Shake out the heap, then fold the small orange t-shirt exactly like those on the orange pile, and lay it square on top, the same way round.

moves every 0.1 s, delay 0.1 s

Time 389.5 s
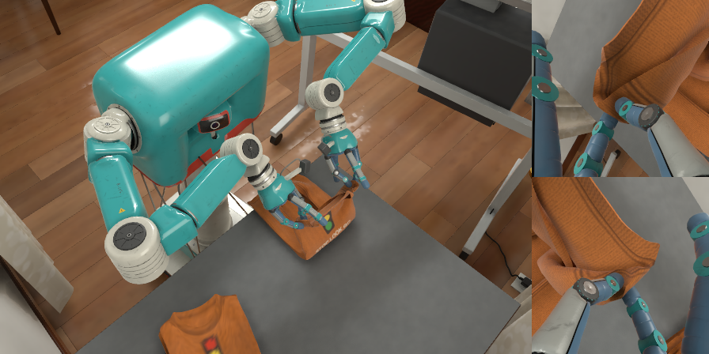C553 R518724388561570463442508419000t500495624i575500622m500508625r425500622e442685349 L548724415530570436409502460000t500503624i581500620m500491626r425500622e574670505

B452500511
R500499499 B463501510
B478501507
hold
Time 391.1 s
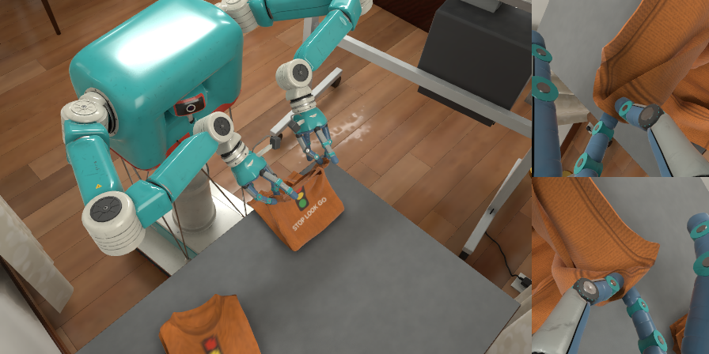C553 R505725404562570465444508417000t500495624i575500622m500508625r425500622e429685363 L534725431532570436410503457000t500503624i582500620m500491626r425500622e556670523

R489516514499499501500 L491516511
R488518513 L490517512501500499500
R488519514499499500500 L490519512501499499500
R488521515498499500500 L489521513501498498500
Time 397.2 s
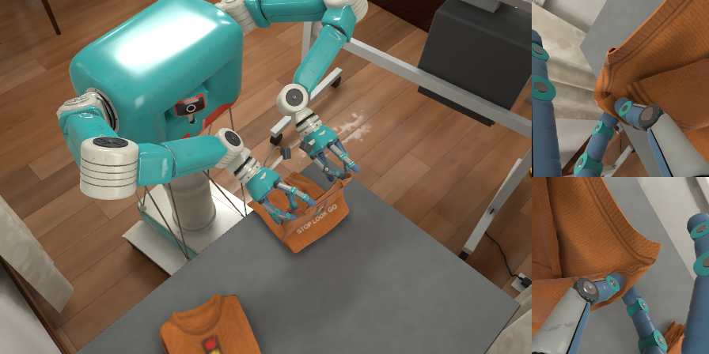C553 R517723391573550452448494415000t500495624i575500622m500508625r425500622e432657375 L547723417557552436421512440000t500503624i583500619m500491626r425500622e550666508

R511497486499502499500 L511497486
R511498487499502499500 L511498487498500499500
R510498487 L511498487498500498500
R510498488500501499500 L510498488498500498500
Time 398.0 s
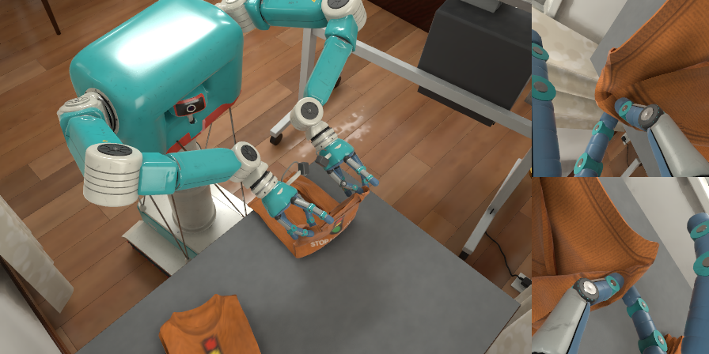C553 R525722381572548450445495417000t500495624i575500622m500509626r425500622e433660374 L555722406558547434421512440000t500503624i583500619m500491626r425500622e549670504

hold
hold
hold
hold
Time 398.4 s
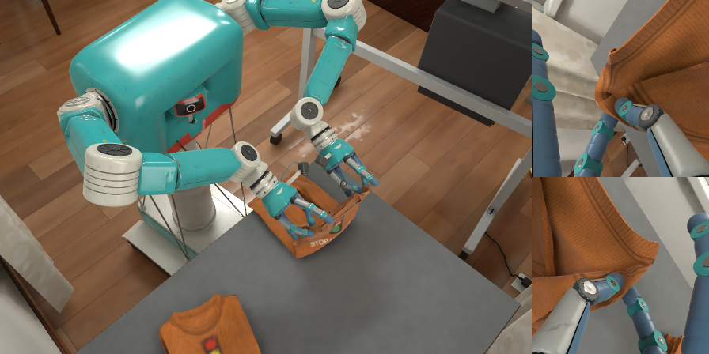C553 R525722381572548450445495417000t500495624i575500622m500509626r425500622e433660374 L555722406558547434421512440000t500503624i583500619m500491626r425500622e549670504

hold
R496502503499500499500 L496502504
R493506507e503501501 L493505508
R491508509499500499500 L492506510
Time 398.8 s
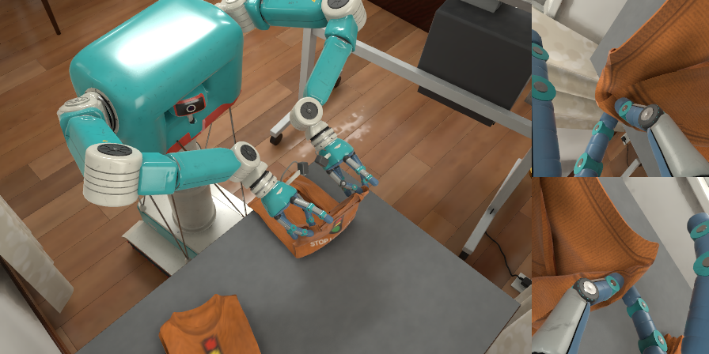C553 R524723381572547449445495417000t500495624i575500622m500509626r425500622e433661374 L555723407558547434421512440000t500503624i583500619m500491626r425500622e549670504

R491507510 L492506511e501498503
R489507511499500500500 L490506512
R488506512499499500500 L489505513
R488506513499498499500 L489506515
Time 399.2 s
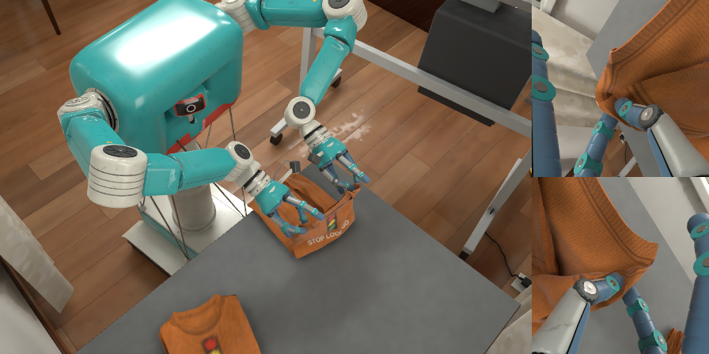C553 R521727385573546449445494417000t500495624i575500622m500509626r425500622e435662374 L551726411558547434421512440000t500503624i583500619m500491626r425500622e550670506

R488506514 L488506515
R488506514499499499500 L488506514
R488506514499498499500 L489506514
R488506513e505502502 L489507513
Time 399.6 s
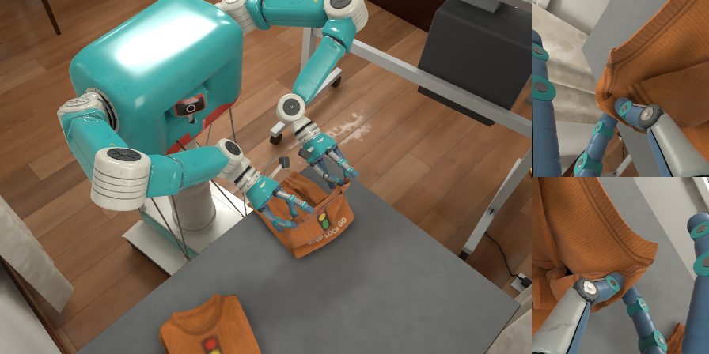C553 R516730391575544450447494415000t500495624i575500622m500509626r425500622e436664374 L546729418558547434421512440000t500503624i583500619m500491626r425500622e551672507

R489507512499499500500 L489508513
R490507512 L490508512
R490507511499499500500 L492508511
R491506509 L492508510
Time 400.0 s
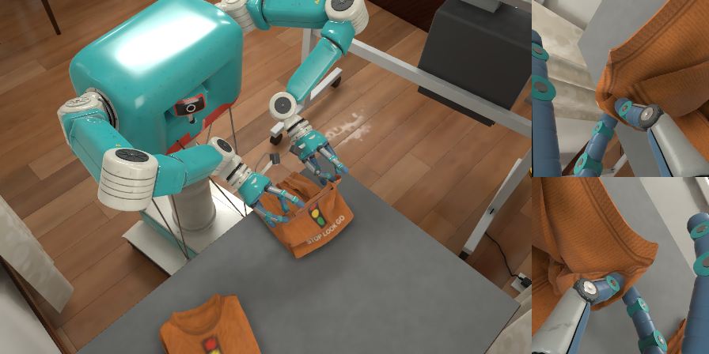C553 R511734396576543451449493414000t500495624i575500622m500508626r425500622e439666375 L542733423558547434421512440000t500503624i583500619m500491626r425500622e552674507

R492506508499499500500 L493506509
R495503506 L496503506
L498500502
hold
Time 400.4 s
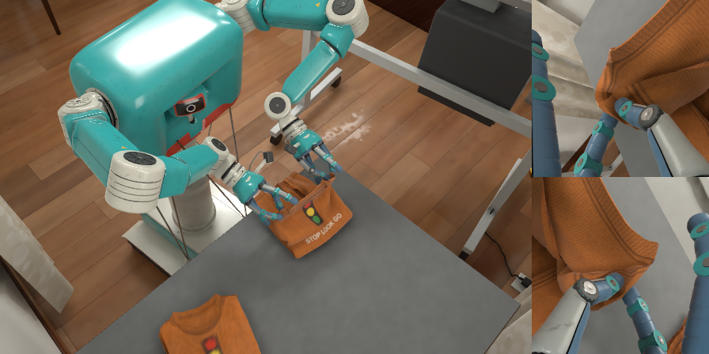C553 R509736400577543452450492414000t500495624i575500622m500508625r425500622e441668375 L539736426558547434421512440000t500503624i583500619m500491626r425500622e552676507

hold
R497500503499500499500 L498500502
R495501505 L497501504
R494502507499500499500 L496502505500499499500
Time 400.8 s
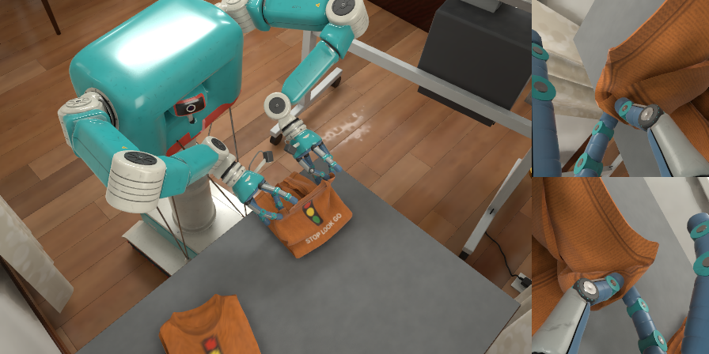C553 R508737400577542452450492414000t500495624i575500622m500508625r425500622e441668375 L539736427558547434421512440000t500503624i583500619m500491626r425500622e552676507

R493502508 L496502506
R492503508499500499500 L495503506499499499500e498500496
R492503509498500499500e509504506 L495503506e499501495
R492503509498500499500 L495502506499499498500
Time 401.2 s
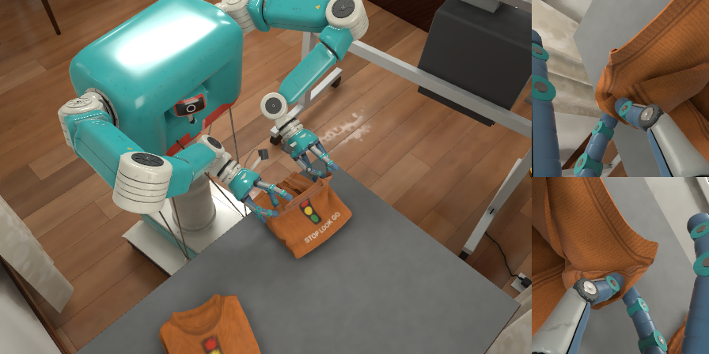C553 R506738403577540451450492414000t500495624i575500622m500508625r425500622e444671376 L538738429559546434422513439000t500503624i583500619m500491626r425500622e552677506

R493502509 L495502507
R492503508499501499500 L495503506500498498500
R492502508499501498500 L495502505499498498500
R493502508499500499500e509504508 L496502505499498498500
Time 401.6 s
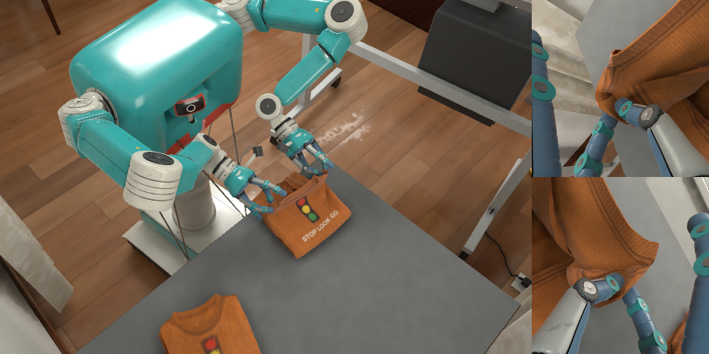C553 R503740407578538450450491414000t500495624i575500622m500508625r425500622e448673379 L536740431562544434423514437000t500503624i583500619m500491626r425500622e551678504

R494501506498500499500e509500509 L497501505
Re506498507 L497500504
R498499501
R499499501
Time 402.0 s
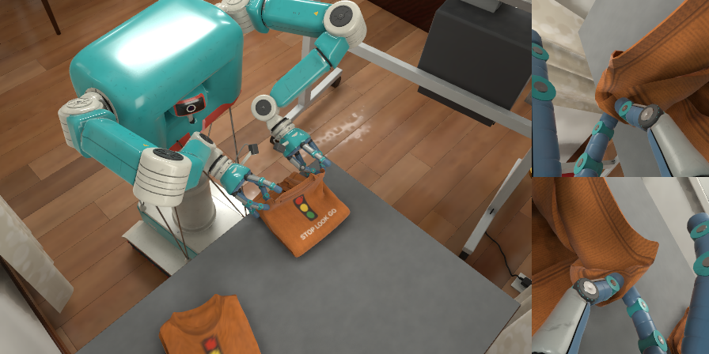C553 R501741409579536450449490414000t500495624i575500622m500508625r425500622e451674382 L534741433563542435425515436000t500503624i583500619m500491626r425500622e551680503

hold
Rt500519488i501500500 Lm500529479r499500500
Rt500510492i506500498m500482487r494500497 L500498500t500491493i504500497m500519486r494500497
Rt500492498i514500493m500502495r488500494 Lt500510498i507500495m500499494r486500492
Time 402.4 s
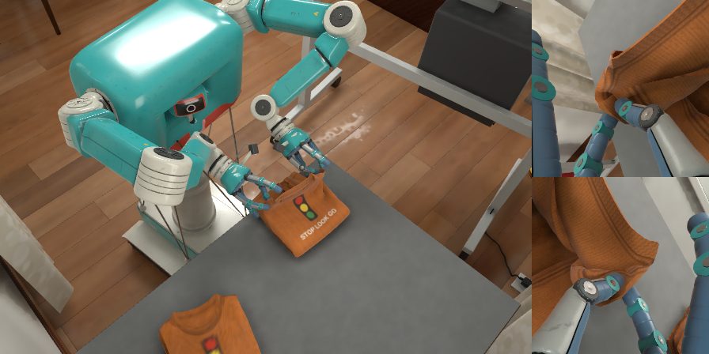C553 R501741410578536449449490414000t500495624i575500622m500508625r425500622e451674382 L534741433563542435425515436000t500503624i583500619m500491626r425500622e551680503

Rt500480499i517500489m500516498r481500487 Lt500520500i512500491m500485497r486500491
Rt500479500i513500490m500520499 Lt500523500m500481499r489500493
Rm500517501r490500492 Lt500517500i507500494m500483501r490500492
Rt500495500i506500495m500508501 Lt500507500i503500497m500492501
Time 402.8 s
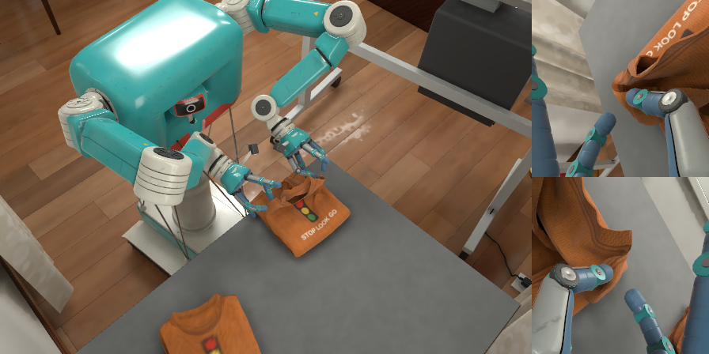C553 R501741409578536449449490414028t500478623i590500613m500519623r412500615e451674382 L534741433563542435425515436025t500520623i592500613m500481623r411500614e551680503

Rr488500490 Li503500497
Ri505500495r490500491 Lt500499500r498500498
Ri502500498r490500491 Lr498500498
R498500501i502500498r490500491 L499498501r498500498
